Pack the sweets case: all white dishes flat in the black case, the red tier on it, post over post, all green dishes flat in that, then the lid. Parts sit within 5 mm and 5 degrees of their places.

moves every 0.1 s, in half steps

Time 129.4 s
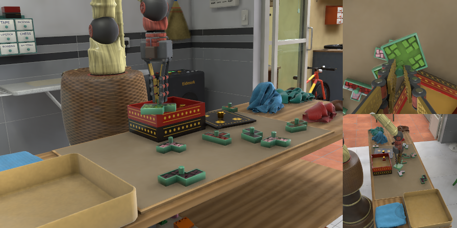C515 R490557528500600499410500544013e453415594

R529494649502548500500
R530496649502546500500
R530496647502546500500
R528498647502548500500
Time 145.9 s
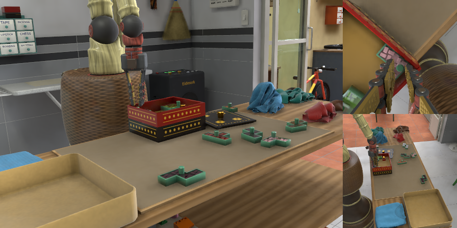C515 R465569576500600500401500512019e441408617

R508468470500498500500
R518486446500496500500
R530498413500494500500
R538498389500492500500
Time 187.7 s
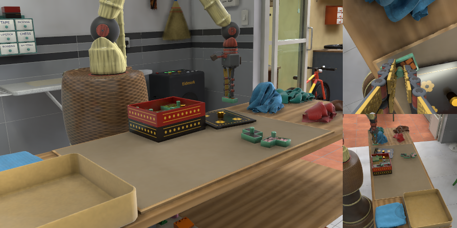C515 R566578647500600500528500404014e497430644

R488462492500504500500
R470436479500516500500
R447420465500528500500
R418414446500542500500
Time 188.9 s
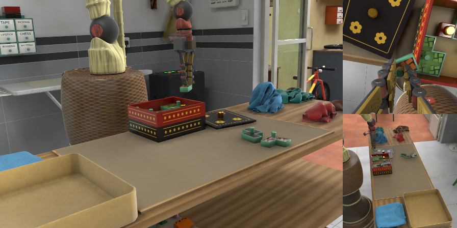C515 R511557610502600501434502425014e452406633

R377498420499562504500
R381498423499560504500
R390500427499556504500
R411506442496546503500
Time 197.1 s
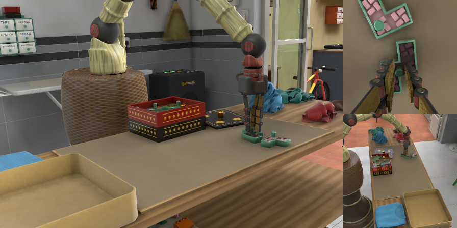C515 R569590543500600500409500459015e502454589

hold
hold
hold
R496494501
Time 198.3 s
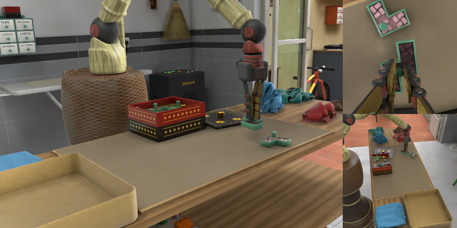C515 R569578543500600500409500459013e499447591

hold
hold
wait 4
R498494500
hold
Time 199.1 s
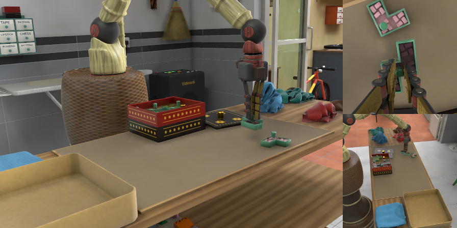C515 R569578543500600500409500459013e499447591

hold
hold
R485484507500506500500
R470466514500514500500
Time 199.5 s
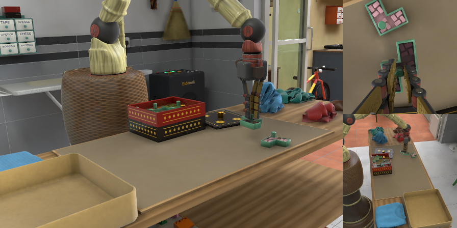C515 R567577544500600500408500461013e498446591

R446440527500528498500
R424422541500540500500
R402416553500552502500
R388424562502560502500
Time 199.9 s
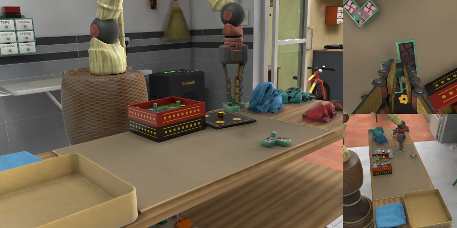C515 R551562552501600499400501490013e486429599

R380446566502564502500
R378468564503564504500
R378488564503564504500
R378496566503566504500
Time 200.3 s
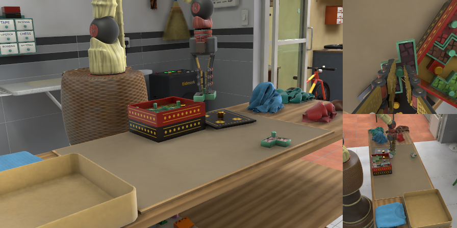C515 R527557566501600499406501535013e469415609

R376498566502566502500
R378496566500564502500
R385496561500560502500
R398498554501554504500
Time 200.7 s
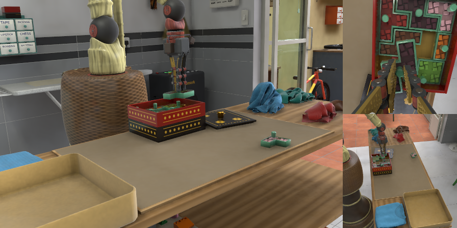C515 R503557579501600499431502572013e453408620

R422508541503542504500
R446520529502528502500
R472538515500516502500
R489546504
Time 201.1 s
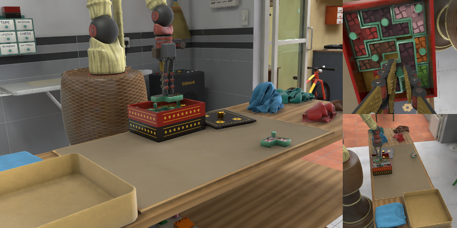C515 R493563584500600500445500583013e448407622

R496542501
R498526500
R496510503
hold
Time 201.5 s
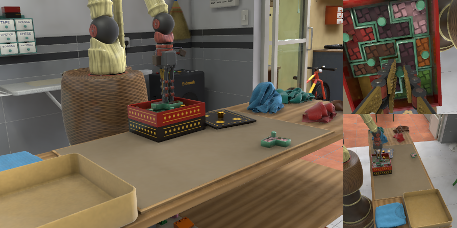C515 R493569584500600500445500583013e453410619

hold
hold
hold
hold
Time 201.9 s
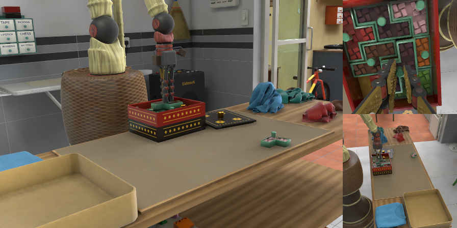C515 R493569584500600500445500583013e453410619

R498496498
R498498498
hold
hold
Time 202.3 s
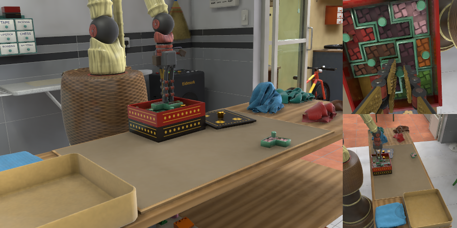C515 R493569584500600500445500583013e453410619

hold
R500498500
R500500498
R498504498
R498506500
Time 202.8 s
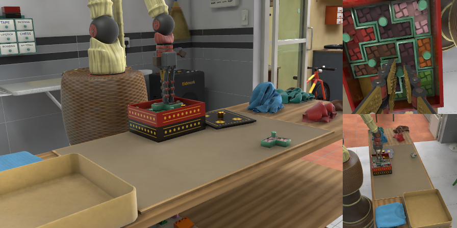C515 R494570583500600500445500583013e453411618

R498508500
R498508500
R496512501
R498512500
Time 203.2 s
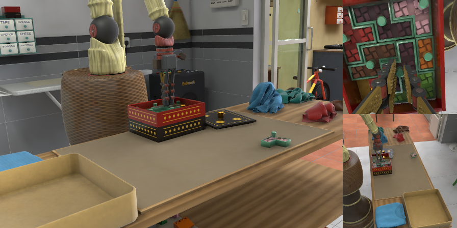C515 R493573583500600500445500583013e455412617

R498512500
R498510500
R496506501
R498504500
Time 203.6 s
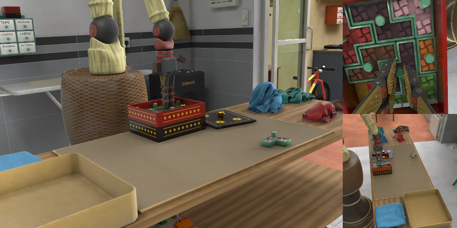C515 R493575583500600500445500583013e457414615

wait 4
R498498500500500500510
R498498500500500500505
hold
hold
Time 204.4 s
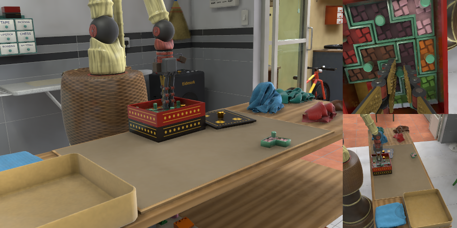C515 R493575583500600500445500583014e457414615

hold
hold
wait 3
R498484500
R498470500500500500508
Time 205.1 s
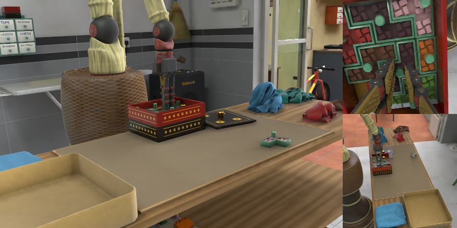C515 R493575583500600500445500583019e456413615

R502450498
R505442495
R524452485500504500500
R543474471500510500500
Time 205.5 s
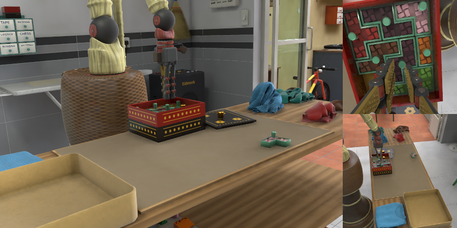C515 R495565582500600499446501584021e452409620

R573490454500514500500
R596496439502516500500
R609498430500520500500
R614498427500522500500
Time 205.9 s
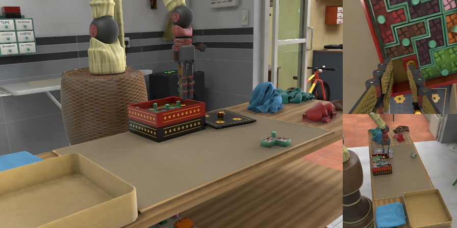C515 R514564571499600500456500590027e463414612

R614496427500522498500
R614496427499520496500
R614496427497522496500
R616500427498522498500
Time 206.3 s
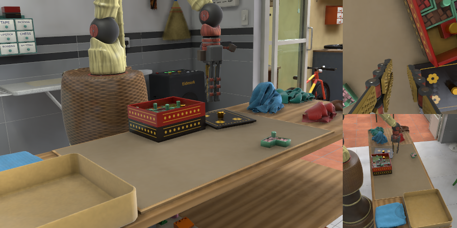C515 R538564555499600500470499595027e478423602

R616506427498522498500
R616518427500522498500
R614538427499520496500
R609554430497520496500
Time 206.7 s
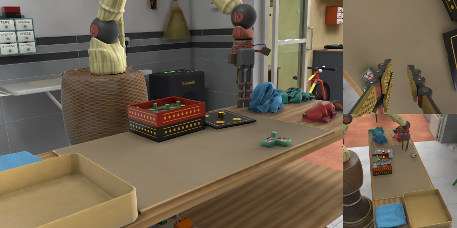C515 R563568540499600501485499599027e493440591

R598562438498518498500
R588556447497516496500
R564538461497512496500
R538518476497508496500
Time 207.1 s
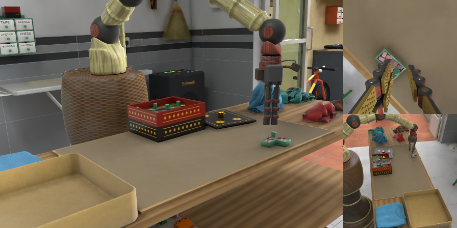C515 R581580529499600501496499600027e506461583

R516502489
hold
hold
hold
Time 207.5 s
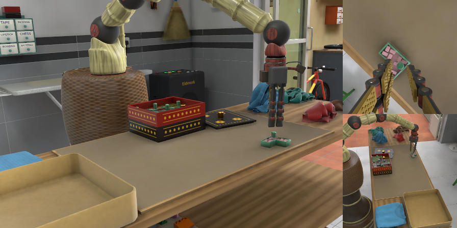C515 R583580527500600500498500600027e507464582

R500506502500502500500
R501512504
R501520504500502500500
R500522502
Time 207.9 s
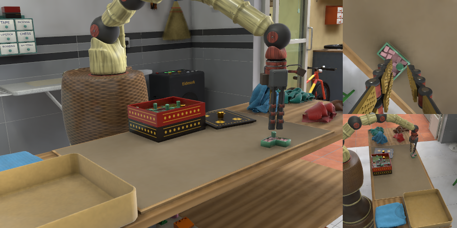C515 R584583527500600500499500600027e508466582

R498522502
R496518501
R496510501
R498504500
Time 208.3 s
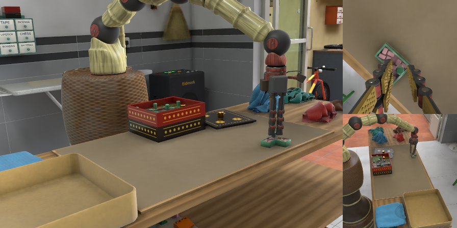C515 R584588527500600500499500600027e508468582

hold
R498498502
hold
R496496503500500500473
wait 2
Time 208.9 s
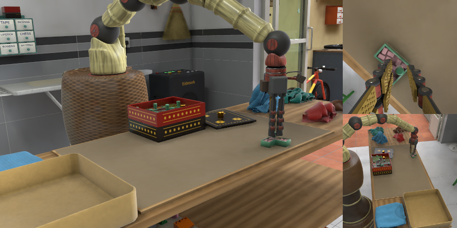C515 R584588528500600500499500600027e508469582

R498496500
hold
hold
hold
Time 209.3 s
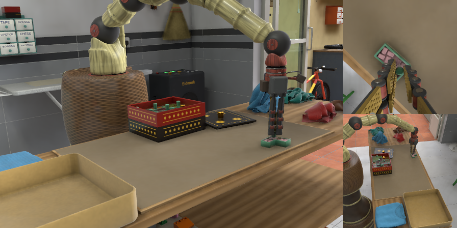C515 R584588527500600500499500600014e508469582

hold
hold
hold
R498490502
R498482502
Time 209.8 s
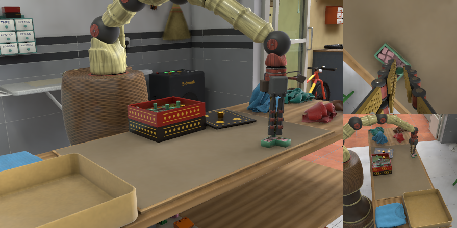C515 R584588527500600500499500600013e508468582

R498468500
R498456500
R498450500
R498452502
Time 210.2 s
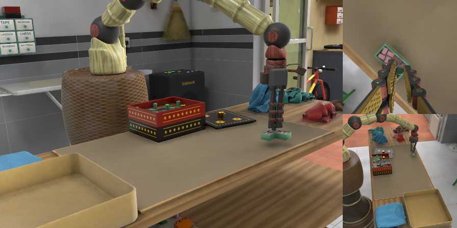C515 R584581527500600500499500600013e507464582

R496466503
hold
R498494500
hold
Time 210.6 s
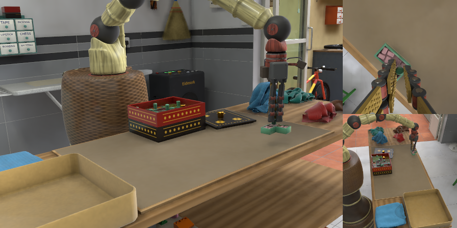C515 R584577528500600500499500600013e507462583

hold
hold
hold
R496494503
hold
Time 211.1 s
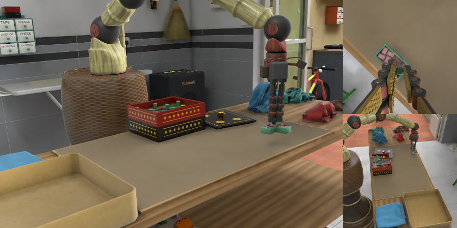C515 R584576528500600500499500600013e507462583

R496494503
R496496503
hold
R496494503
R493480505500490500500
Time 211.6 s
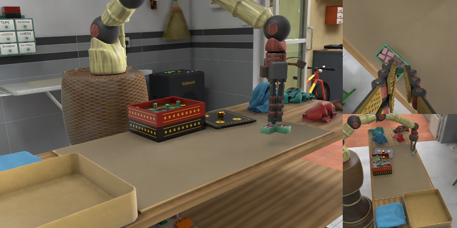C515 R584576528500600500499500600013e506461583

R485464509500478500500
R477436517500456498500
R466418525500436498500
R459412532500418498500
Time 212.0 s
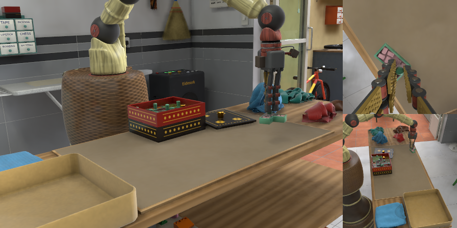C515 R580566531501600499471501596013e501450587

R452430538500408500500
R452456538500404500500
R452480536500402500500
R452492536500402500500
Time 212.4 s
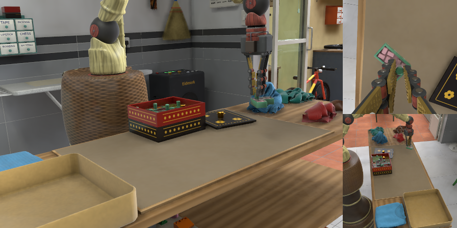C515 R570556538503600499418503557013e493437593

R452494536498404498500
R452494538498404498500
R451496540498402498500
R452496538496402499500
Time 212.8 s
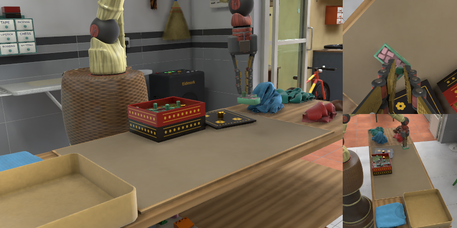C515 R561556546504600499400504492013e486429597

R452496538496404499500
R452496538496404499500
R452496538496402499500
R452496536496402499500
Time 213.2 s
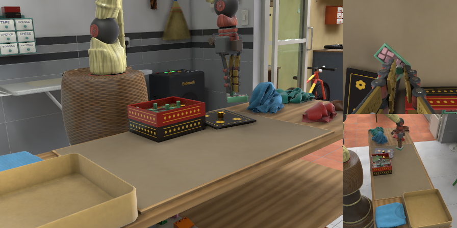C515 R551556553506600499429504430013e480423603

R452496536496404499500
R452496536494404499500
R452496538494404499500
R452496538494402499500
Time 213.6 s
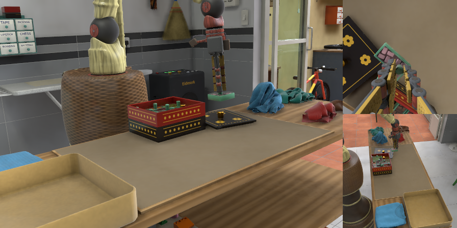C515 R542556561508600499489500401013e473418607

R452496538492402500500
R452496538492402500500
R452496538492404500500
R452496538492404500500
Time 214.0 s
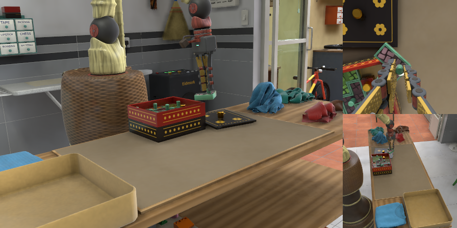C515 R532556568509600499555494417013e465414613

R452496536492404500500
R454498535492408500500
R457498531492416500500
R466500525494432499500
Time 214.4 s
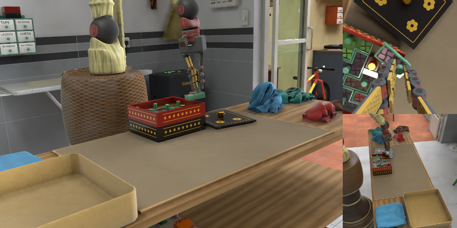C515 R523556575511599498594489467013e458411618

R475506519496452501500
R488522510498474500500
R493540505500490500500
R496540501
